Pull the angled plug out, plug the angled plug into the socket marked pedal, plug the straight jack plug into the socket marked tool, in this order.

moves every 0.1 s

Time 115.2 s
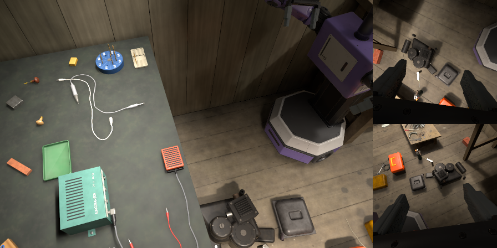C559 R613681468493573432400493503094e613704560 L651695384459590516580527554094e732706375

hold
R502496497
R506489493
R512479486499500501500
R519469479
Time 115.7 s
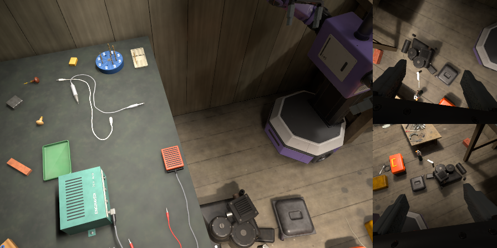C559 R615676465493573432400492503094e615702557 L651695384459590516580527554094e732706375

R527462473499501501500
R534459468500501500500
R538462466501501500500
R539468467501501499500
R535477472502501499500
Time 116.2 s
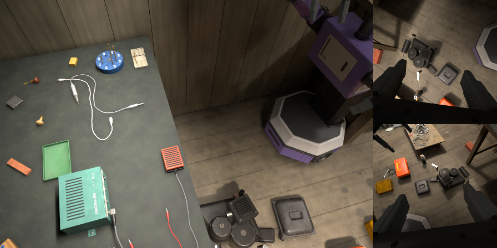C559 R629661452492574433400493504094e627687543 L651695384459590516580527554094e732706375

R528484478
R518491486501501500500
R509496493
R503498498
hold
hold
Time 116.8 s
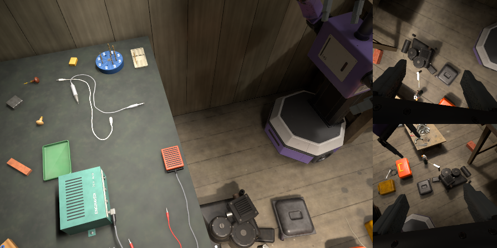C559 R635658447492575434400493505094e634682536 L651695384459590516580527554094e732706375

hold
B504500494
B513500480
B525499462
L495501501 B535498447
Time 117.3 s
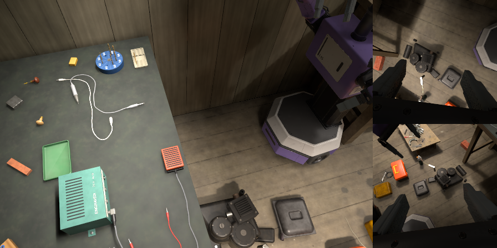C559 R625658451487575435401493512094e631682539 L637695387460590519584527548094e720706373

R494502501 B541498439
L497500502 B542498439
B537498445
B527499458
B515499478
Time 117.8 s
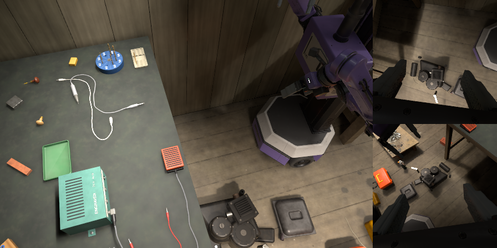C559 R597659465475575439405494530094e621682550 L596696400465590526591526531094e675706370

R505498499 L505498499 B507500494
B508500502
L502500498 B516500505
B526500505
R495502500 B535500506
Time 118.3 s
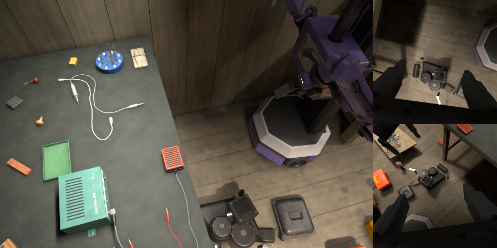C559 R590658463475575439405493530094e614682549 L590695398465590526591527532094e667706369

B543500508
B550500510
B556500511
B561501512
B565501513
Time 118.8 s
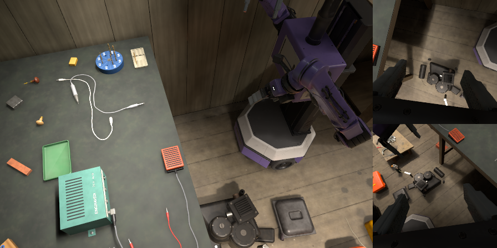C559 R564658456478575438404493526094e586682543 L565695390464590524590527535094e645706365

B569501512
L500500500 B572501511
B573501512
B573501512
B572501512
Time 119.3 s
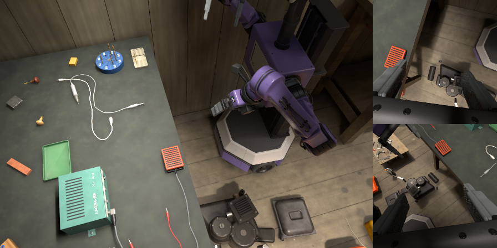C559 R528658445481575437403493522094e547682533 L533695380463590523588527539094e614706358

B570501512
B566501511
B562500510
B557500509
B551500510
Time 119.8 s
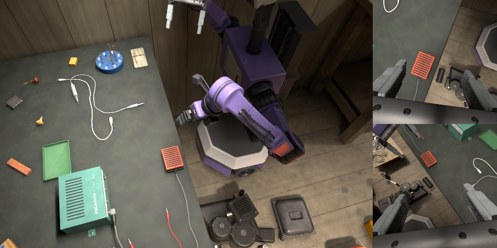C559 R497658434483575436402493518094e512682523 L505695369462590521587526543094e586706350

B544500509
B536500507
B528500505
B519500504
B510500502
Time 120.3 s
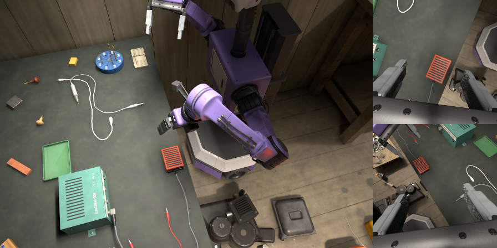C559 R483658428485575436402493516094e494682517 L492696364462590521586526544094e572706346

hold
hold
hold
hold
hold
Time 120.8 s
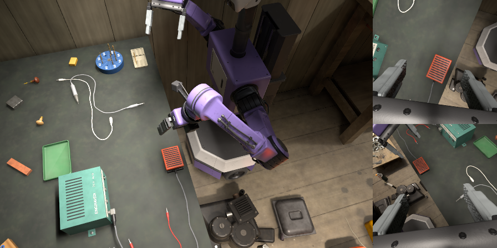C559 R483658428484575436402493516094e493682517 L492695364461590521586527544094e571706346

hold
hold
L496503495498501503500
L491507489497502506500
L484512480494504510500
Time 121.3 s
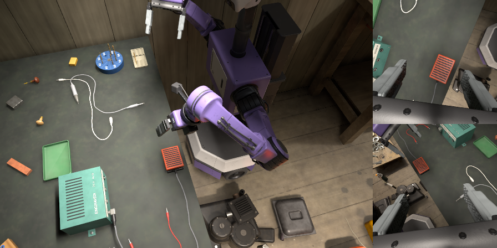C559 R483658428484575436402493516094e493682517 L490697362458589519585531543094e572707345

L479516473492505513500
L474520467490507516500
L471522463489507519500
L469523461488508520500
L469523460487508521460
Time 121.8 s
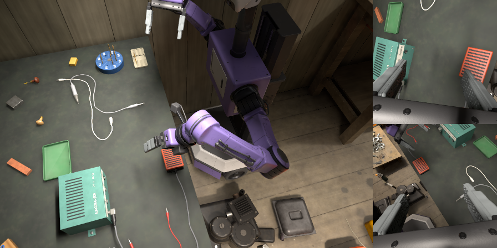C559 R483658428484575436402493516094e493682517 L479705348439578512578556528094e574717342

L469522461487508520460
L469522461487508521467
L469522461488508521500
L469522461488507521500
L471521463489507519500
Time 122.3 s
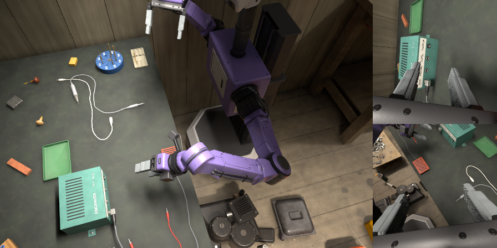C559 R483658428484575436402493516094e493682517 L465715332420559509560580508050e578727340

L474519467489506518500
L480515474491505514500
L485511481494503511500
L492506488496502507500
hold
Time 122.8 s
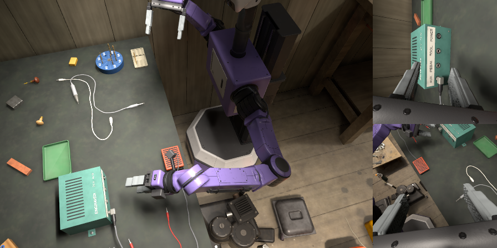C559 R483658428484575436402493516094e493682517 L458720322411546509546589496050e580730340

hold
hold
hold
L498503496500497500471
L496507489500494501500
L493514480501490503500
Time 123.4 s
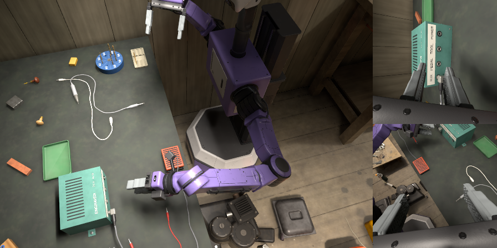C559 R483658428484575436402493516094e493682517 L457721321411545506545589497021e580731340

L491519472501486504500
L488523465501482505500
L486526461500480506500
L482526462500481506500
L479525466500484505500
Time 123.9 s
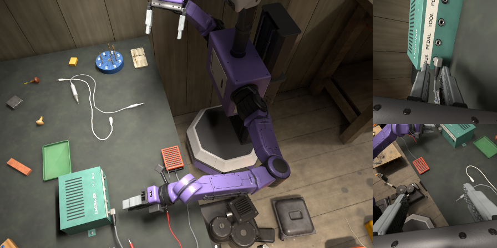C559 R483658428484575436402493516094e493682517 L452730307409539485538592508021e579732340

L478520475500489503500
L480514485
L487507493
L493502497
hold
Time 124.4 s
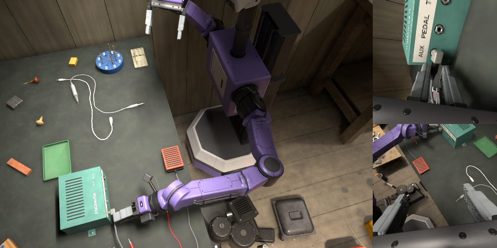C559 R483658428484575436402493516094e493682517 L445736301410537477535593511021e573729340

hold
hold
L498500499498500500500
L497501499497500500500
L494502498
L493503498
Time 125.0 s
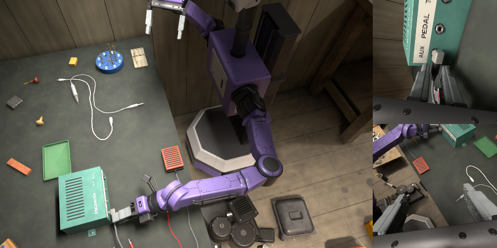C559 R483658428484575436402493516094e493682517 L444736300410536476535593509021e572729340

L493503498
L494503498
hold
hold
hold
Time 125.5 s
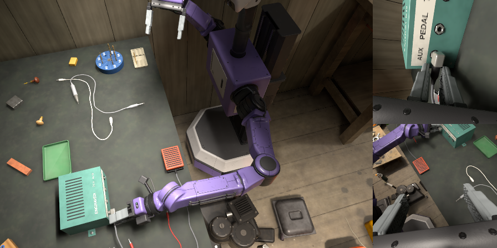C559 R483658428484575436402493516094e493682517 L441737299410536476535593509021e570728340

L500500500500500500479
hold
hold
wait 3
L501500500
L503499500
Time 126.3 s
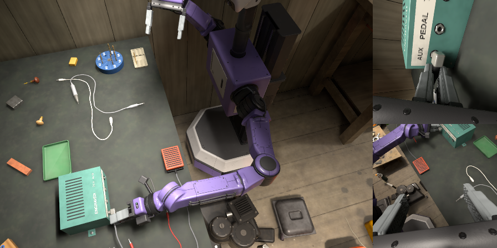C559 R483658428484575436402493516094e493682517 L441737299410536476535593509012e570728340

L505499500500501500500
L508499500
L510499501
L514499501
R503499500 L516499502
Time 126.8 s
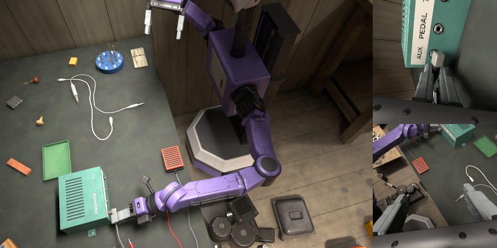C559 R483658428484575436402493516094e493682517 L443737300410536476535593509012e572729339

L518499503
L518499504499499500500
L517499504
L514499504
L511500506
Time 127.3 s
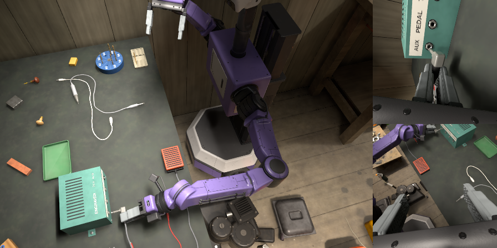C559 R484658428484575436402493516094e493682516 L450737301410535475534594508012e578732340

R499500501 L508500508
L505500510
L500500513
L496500516
L492500519
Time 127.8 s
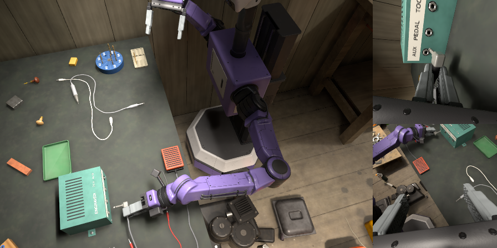C559 R483658428484575436402493516094e493682517 L451737306410535475535593508012e581734340

L491500519
L492500516
L494500511
L496500507
hold
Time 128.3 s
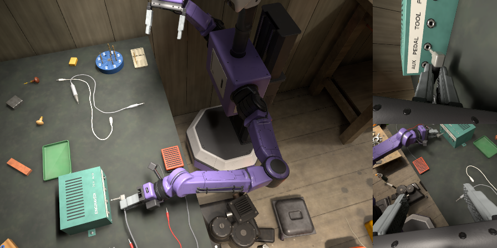C559 R483658428484575436402493516094e493682517 L448737311410536475535593508012e579733340

hold
hold
hold
L497499499501498499500
L494498498501496498500
L492498497
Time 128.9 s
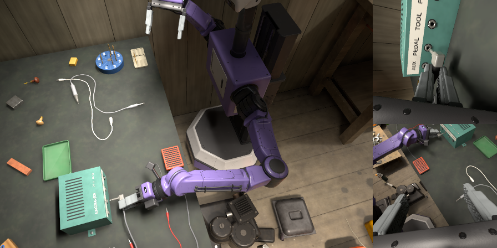C559 R483658428484575436402493516094e493682517 L447737311411537473536593510012e578732340

L492499497
L491500498
L491500498
L490499498
L490499498500499500500
